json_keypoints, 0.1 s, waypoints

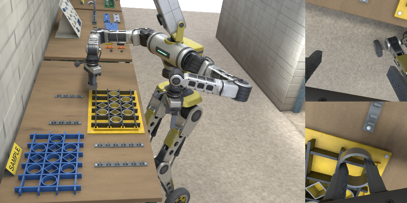R 422 -202 89, 0 0 -100, 1 -100 0, 28. L 325 345 151, 0 0 -100, -49 -87 0, 110. Base. Camera 1223 1248 975, -56 -65 -51, -79 61 10
{"right": {"points": [422.0, -202.1, 209.5, 422.0, -178.2, 89.4, 422.5, -226.4, 89.5]}, "left": {"points": [325.0, 345.7, 271.0, 293.2, 288.9, 151.1, 357.2, 402.0, 151.0]}, "base": [0.0, 0.0, 0.000]}

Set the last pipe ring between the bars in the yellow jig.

{"right": {"points": [407.3, -125.9, 201.2, 407.6, -100.3, 81.2, 407.7, -151.5, 81.2]}, "left": {"points": [325.7, 345.8, 271.3, 293.4, 288.8, 151.7, 357.1, 402.1, 151.0]}}
